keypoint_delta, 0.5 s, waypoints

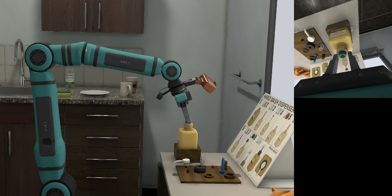R 187 370 1801, 36 93 1, 0 -1 100, 31. Camera 549, 0 16 99, 100 -3 0

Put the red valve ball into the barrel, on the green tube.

R503479495498501499499501499
